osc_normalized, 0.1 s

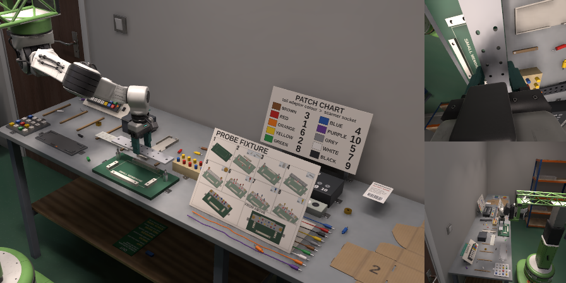R 533 -309 112, 0 0 -100, 100 -1 0, 54. Base. Camera -669 -1487 1079, 72 50 -49, 58 -81 3

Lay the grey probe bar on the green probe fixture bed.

[-0.013, 0.001, -0.045, 0.002, 0.001, 0.010, 0.12, 0.000, 0.000, 0.000]
